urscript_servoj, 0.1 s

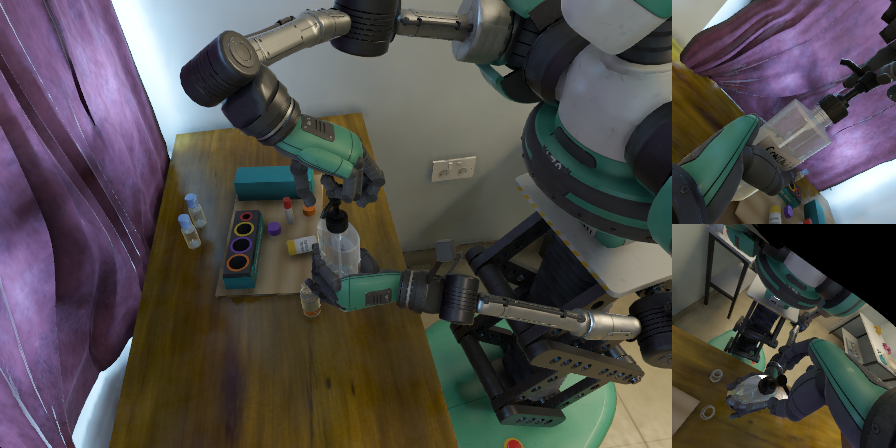R joints 110 11 -86 61 134 -116 -103, 451 -12 1099, 0 -2 -100, -97 23 0, 52, tips 15 13 124, 24 80 126, 6 81 125, -10 40 66, -22 39 59. L joints -8 -2 -23 121 28 -20 55, 471 -52 954, 38 -92 1, -92 -38 -2, 10, tips 15 -24 123, 21 -53 125, 5 -46 122, -12 -50 121, -28 -84 109. Torso joints 237. Base. Camera 548 428 1508, -15 -68 -72, -96 27 -6
servoj([1.9271, 0.1945, -1.4940, 1.0684, 2.3402, -2.0169, -1.8000]) # right
rq_move(117) # right
set_thumb([0.015, 0.013, 0.124]) # right
set_index([0.024, 0.080, 0.126]) # right
set_middle([0.006, 0.081, 0.125]) # right
set_ring([-0.010, 0.040, 0.066]) # right
set_little([-0.022, 0.039, 0.059]) # right
servoj([-0.1366, -0.0403, -0.3983, 2.1064, 0.4934, -0.3408, 0.9585]) # left
rq_move(227) # left
set_thumb([0.015, -0.024, 0.123]) # left
set_index([0.021, -0.053, 0.125]) # left
set_middle([0.005, -0.046, 0.122]) # left
set_ring([-0.012, -0.050, 0.121]) # left
set_little([-0.028, -0.084, 0.109]) # left
set_torso([0.237])
set_base([0.000, 0.000, 0.0000])

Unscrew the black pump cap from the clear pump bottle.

servoj([1.9483, 0.1916, -1.5146, 1.0608, 2.3651, -2.0169, -1.8052]) # right
rq_move(116) # right
set_thumb([0.015, 0.014, 0.124]) # right
set_little([-0.021, 0.039, 0.060]) # right
servoj([-0.1379, -0.0378, -0.3983, 2.1034, 0.4945, -0.3383, 0.9582]) # left
rq_move(255) # left
set_thumb([0.018, -0.041, 0.119]) # left
set_index([0.020, -0.040, 0.119]) # left
set_middle([0.005, -0.043, 0.120]) # left
set_ring([-0.012, -0.047, 0.119]) # left
set_little([-0.028, -0.083, 0.109]) # left
set_torso([0.239])
